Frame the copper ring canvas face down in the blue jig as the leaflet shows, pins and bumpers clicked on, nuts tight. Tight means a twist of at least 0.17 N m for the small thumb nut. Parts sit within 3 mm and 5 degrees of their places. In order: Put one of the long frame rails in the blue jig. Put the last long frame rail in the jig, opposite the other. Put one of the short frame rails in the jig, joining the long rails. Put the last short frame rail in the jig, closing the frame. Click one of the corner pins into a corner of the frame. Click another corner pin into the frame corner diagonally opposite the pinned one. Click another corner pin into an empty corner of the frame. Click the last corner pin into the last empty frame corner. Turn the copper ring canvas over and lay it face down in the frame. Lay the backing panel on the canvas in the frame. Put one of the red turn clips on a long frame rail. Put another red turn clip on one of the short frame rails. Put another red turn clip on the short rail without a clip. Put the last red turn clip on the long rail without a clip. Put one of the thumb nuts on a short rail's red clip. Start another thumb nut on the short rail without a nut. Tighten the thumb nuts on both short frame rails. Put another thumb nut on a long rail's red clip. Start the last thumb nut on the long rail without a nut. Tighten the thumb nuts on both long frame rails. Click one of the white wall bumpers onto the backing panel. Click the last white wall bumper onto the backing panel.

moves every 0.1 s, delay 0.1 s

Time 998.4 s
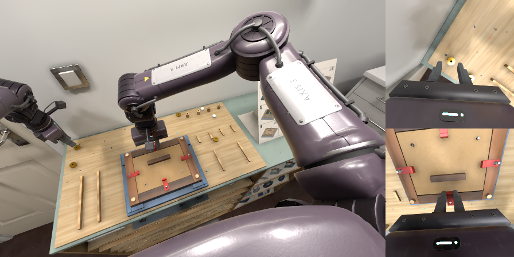C551 R463638333500600500407500464015e531537325 L371644345509599511577500437036e395554270

R501505501
R502503498
R503501497
R502502498
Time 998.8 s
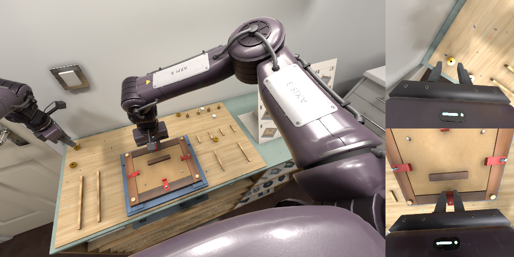C551 R463641334500600500407500464015e530539325 L371644345509599511577500437036e395554270

R501503499
hold
hold
hold
